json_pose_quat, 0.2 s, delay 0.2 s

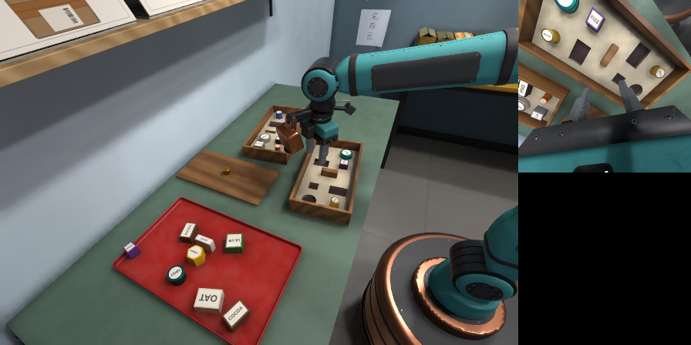R 565 -122 115, 0 -1 -100, -61 79 0, 50. Base. Camera 574 490 584, 20 -72 -66, -98 -20 -7
{"arm": {"position": [0.565, -0.122, 0.115], "rotation": [0.003, 0.322, -0.947, 0.004], "gripper": 0.050}, "base": [0.000, 0.000, 0.000]}

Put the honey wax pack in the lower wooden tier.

{"arm": {"position": [0.640, -0.033, 0.114], "rotation": [0.000, 0.342, -0.940, 0.000]}}
